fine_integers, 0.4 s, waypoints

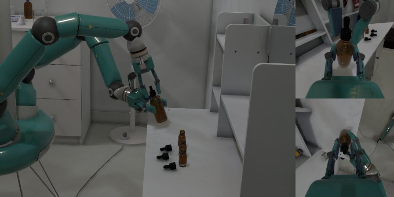R 617 -116 138, 34 5 -94, -93 -12 -34, 34. L 641 -117 83, 70 -71 1, -68 -67 -28, 43. Camera 624 -1796 685, -1 95 -32, 100 2 3
61703,-11609,13804,-21475,18876,-3268,3386,64059,-11696,8319,17050,-10226,19459,4262

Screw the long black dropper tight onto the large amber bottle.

61700,-11602,13796,-21426,18925,-3263,1584,64065,-11695,8346,17047,-10229,19465,3301
